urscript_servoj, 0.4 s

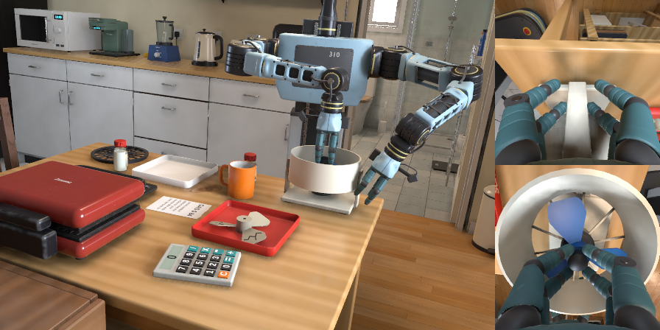R joints 90 7 -94 81 90 -86 -101, 457 44 133, 0 -1 -100, -100 8 0, 10, tips 19 -12 132, 19 14 131, -19 14 131, -19 -14 131. L joints 85 50 -106 90 113 -59 -162, 482 165 51, -9 -43 -90, 98 -20 0, 45, tips 18 31 131, 19 -31 131, -19 -22 131, -19 21 130. Torso joints 645. Base. Camera 1736 30 498, -94 -15 -30, -18 98 6
servoj([1.5640, 0.1182, -1.6487, 1.4180, 1.5724, -1.4951, -1.7568]) # right
rq_move(232) # right
set_thumb([0.019, -0.012, 0.132]) # right
set_index([0.019, 0.014, 0.131]) # right
set_middle([-0.019, 0.014, 0.131]) # right
set_ring([-0.019, -0.014, 0.131]) # right
servoj([1.4781, 0.8644, -1.8524, 1.5711, 1.9642, -1.0280, -2.8213]) # left
rq_move(152) # left
set_thumb([0.018, 0.031, 0.131]) # left
set_index([0.019, -0.031, 0.131]) # left
set_middle([-0.019, -0.022, 0.131]) # left
set_ring([-0.019, 0.021, 0.130]) # left
set_torso([0.645])
set_base([0.000, 0.000, 0.0000])

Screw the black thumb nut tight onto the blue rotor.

servoj([1.5620, 0.1201, -1.6452, 1.4194, 1.5725, -1.4997, -1.5132]) # right
rq_move(255) # right
set_thumb([0.019, 0.001, 0.126]) # right
set_index([0.019, -0.004, 0.124]) # right
set_middle([-0.019, -0.004, 0.124]) # right
set_ring([-0.019, 0.004, 0.124]) # right
servoj([1.4792, 0.8652, -1.8522, 1.5733, 1.9640, -1.0282, -2.8200]) # left
rq_move(153) # left
set_middle([-0.019, -0.001, 0.123]) # left
set_ring([-0.019, 0.000, 0.122]) # left
set_base([0.000, 0.000, -0.0001])
